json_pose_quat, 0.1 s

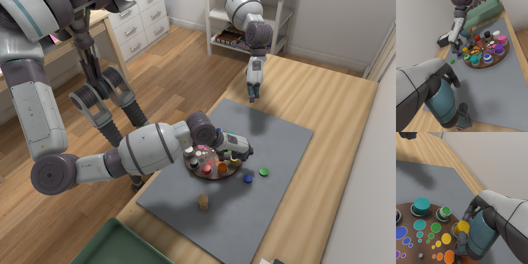R 696 -8 51, 0 0 -100, 82 57 0, 15, tips 24 33 133, 26 82 135, 9 55 79. L 614 285 118, 0 -1 -100, -51 86 -1, 28, tips 25 -25 133, 25 -91 135, 9 -54 93. Base. Camera 930 -486 846, -42 50 -76, 82 56 -8
{"right": {"position": [0.696, -0.008, 0.051], "rotation": [0.002, 0.462, 0.887, 0.001], "gripper": 0.015, "thumb": [0.024, 0.033, 0.133], "index": [0.026, 0.082, 0.135], "middle": [0.009, 0.055, 0.079]}, "left": {"position": [0.614, 0.285, 0.118], "rotation": [0.003, 0.263, -0.965, 0.004], "gripper": 0.028, "thumb": [0.025, -0.025, 0.133], "index": [0.025, -0.091, 0.135], "middle": [0.009, -0.054, 0.093]}, "base": [0.000, 0.000, 0.000]}

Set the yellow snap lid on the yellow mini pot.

{"right": {"position": [0.696, -0.008, 0.046], "gripper": 0.000, "thumb": [0.024, 0.035, 0.132], "index": [0.026, 0.078, 0.134], "middle": [0.009, 0.055, 0.080]}, "left": {"thumb": [0.025, -0.024, 0.133], "index": [0.024, -0.092, 0.134]}}
